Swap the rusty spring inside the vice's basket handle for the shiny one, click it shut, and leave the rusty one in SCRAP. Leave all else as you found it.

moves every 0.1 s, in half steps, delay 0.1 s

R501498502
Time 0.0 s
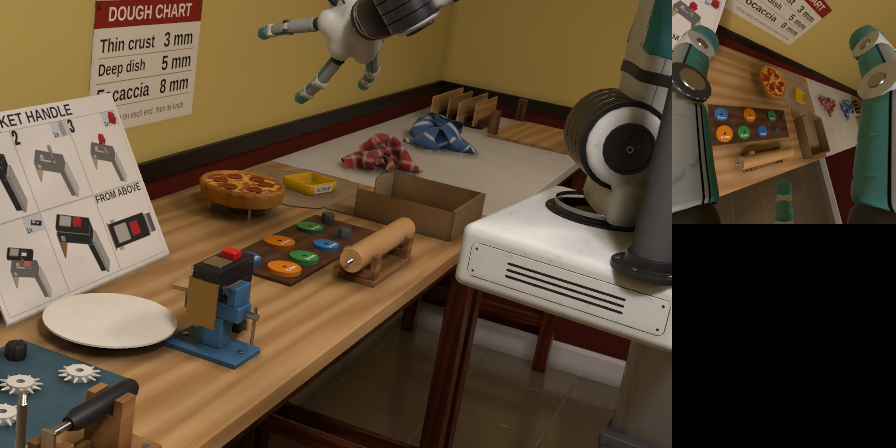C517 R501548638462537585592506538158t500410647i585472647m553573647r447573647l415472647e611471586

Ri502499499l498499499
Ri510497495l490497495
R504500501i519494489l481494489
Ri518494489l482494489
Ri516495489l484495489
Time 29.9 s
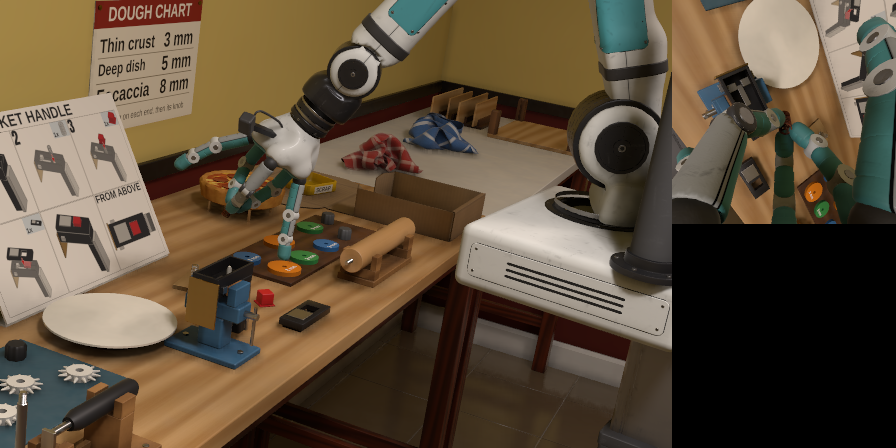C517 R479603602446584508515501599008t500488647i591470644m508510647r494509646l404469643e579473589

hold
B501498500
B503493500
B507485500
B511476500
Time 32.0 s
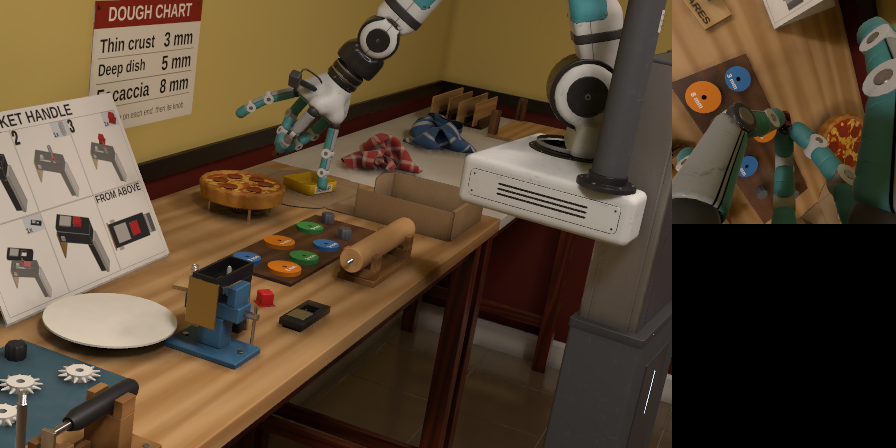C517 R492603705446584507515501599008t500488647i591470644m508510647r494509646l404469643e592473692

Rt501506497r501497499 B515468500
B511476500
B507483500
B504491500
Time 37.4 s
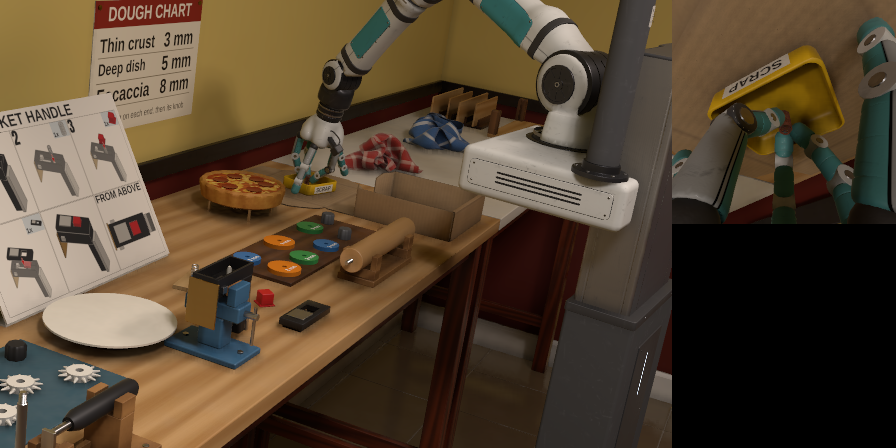C517 R506649829484597518419476554011t500487647i591471645m508512648r493510647l401468641e565518762

Rt500499500m501501500
Rt500497500m502502500r498503500l501500501
Rt500493499i507498496m504505499r496505500l496498497
Ri513496492r496505500l491497493
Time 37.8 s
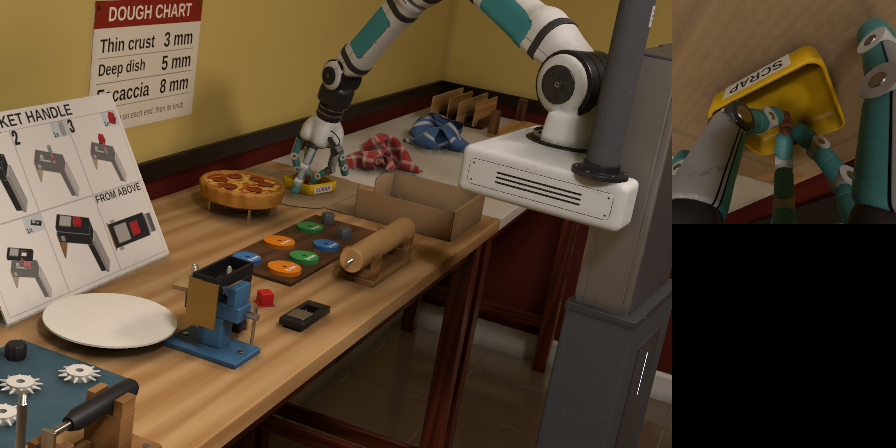C517 R506649829484597518419476554016t500484647i592470644m509514647r491513647l400468640e565518762

Rt500496500i513496492m503503499r497504500l494498495
Ri512496491l490497491
Ri510496492
Ri508497493l491497492
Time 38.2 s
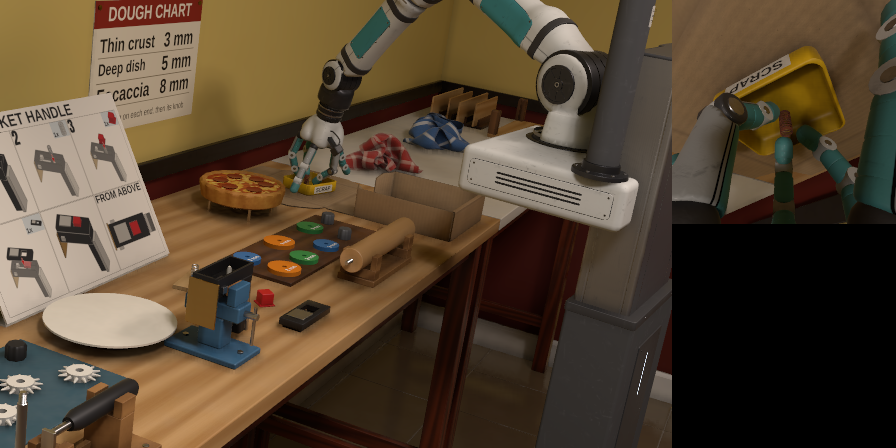C517 R506649829484597518419476554025t500480647i607466634m512517646r488516646l395466636e565518762

Ri506498495l494498495
Rl494498495
hold
hold
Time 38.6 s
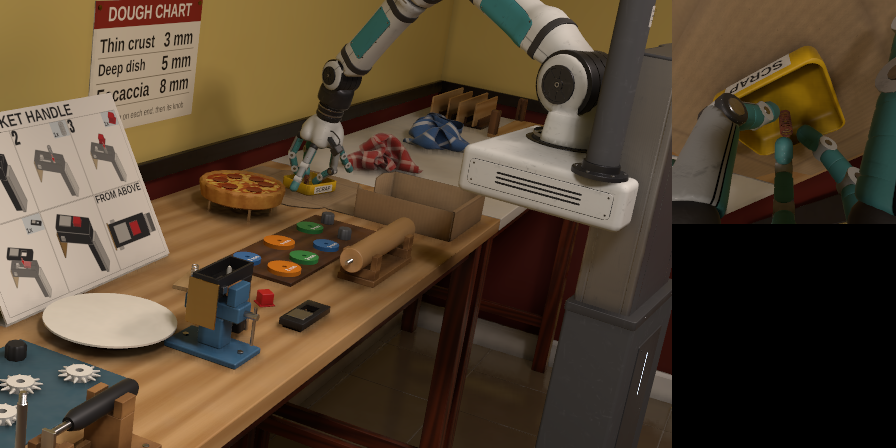C517 R506649829484597518419476554025t500480647i613463629m512517646r488516647l389464631e565518762

R506480495l498499498
R509462492
R506444487505502506500
R503432478509504511500
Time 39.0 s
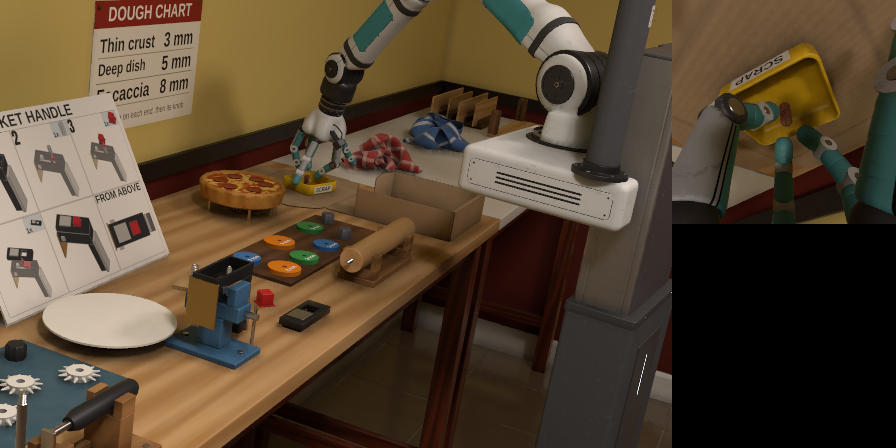C517 R507644828483597519419476554025t500480647i613463629m512517646r488516647l388464630e566515760

R496422457512506516500
R490422436513506519500
R484426422511504520500
R481432417509504519500
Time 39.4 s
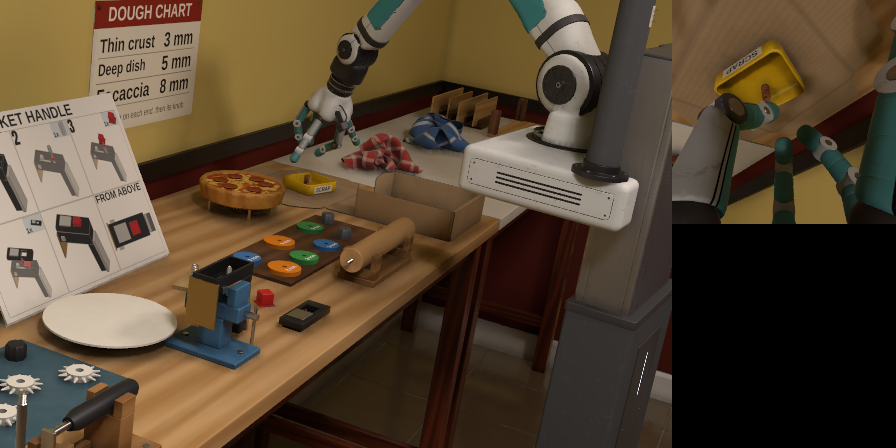C517 R504626815471591529426459554025t500480647i613463629m512517646r488516647l387463629e573495746

R481438413505504518500
R480444408501504517500
R480450408497504516500
R478456406493506517500
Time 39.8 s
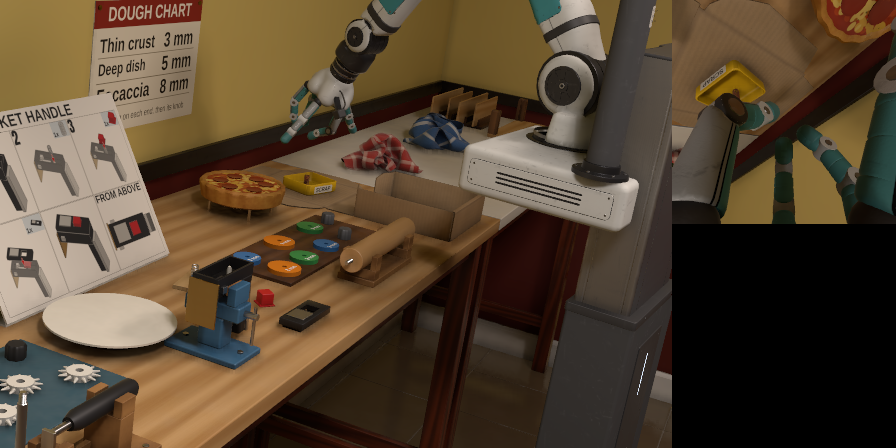C517 R500614798461586533433449555025t500480647i613463629m512517646r488516647l387463629e577487735

R476462401489508515500
R474468398488508513500
R473476398486508512500
R473482396484508512500
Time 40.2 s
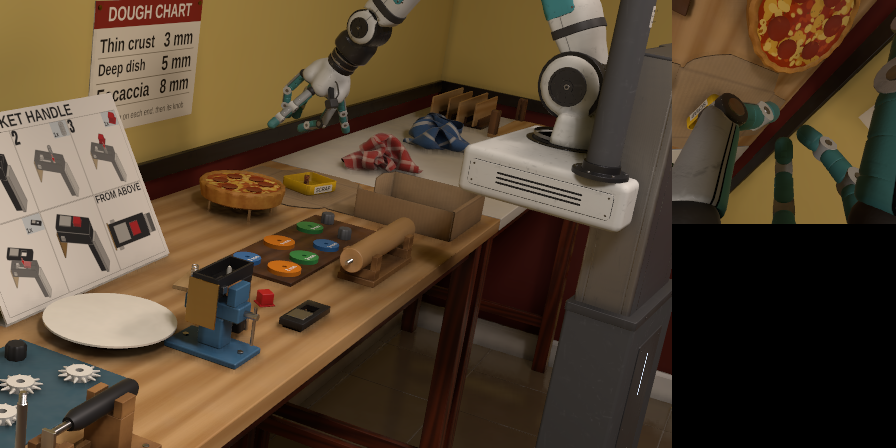C517 R494606774453584528444447564025t500480647i613463629m512517646r488516647l387463629e583479721

R473486396483508509500
R474490394481508509500
R472492393481508507500
R472492393481508507500
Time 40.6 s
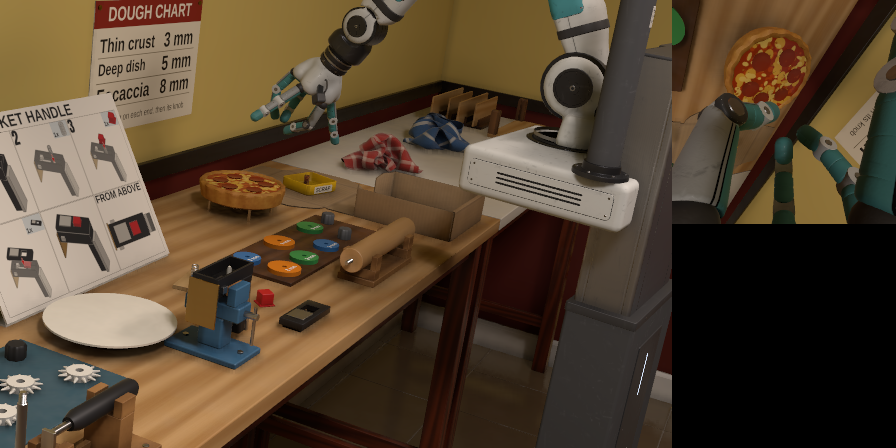C517 R489605754449584520451453573025t500480647i613463629m512517646r488516647l387463629e585477716

R474492394479508506500
R474492394480508504500
R474494394479508502500
R474494394479508500500
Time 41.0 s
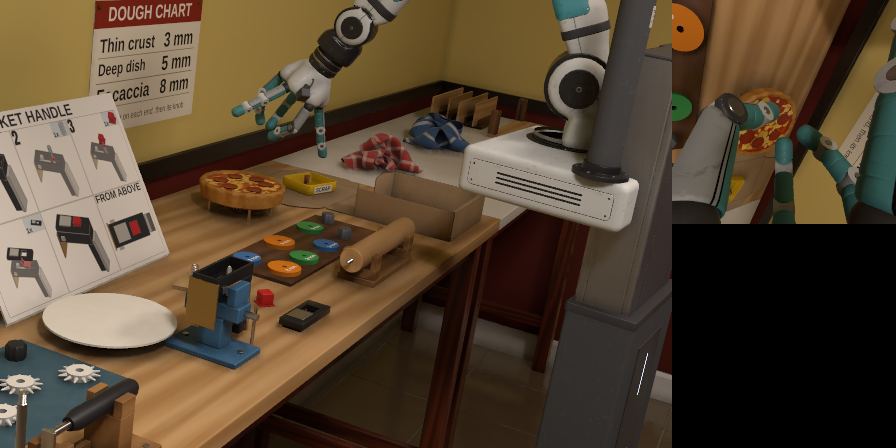C517 R482603728448585510458464583025t500480647i613463629m512517646r488516647l387463629e584477708

R474496394478510496500
R474498394480510492500
R473502396481510486500
R473508398481512482500
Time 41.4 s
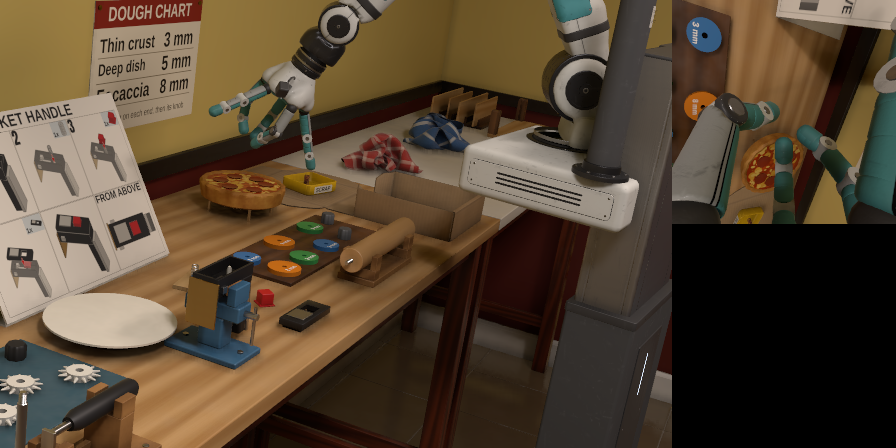C517 R476604704454589502464479591025t500480647i613463629m512517646r488516647l387463629e579478703

R472518400484512478500
R473530402488510478500
R476540407490510476500
R477548410492510477500
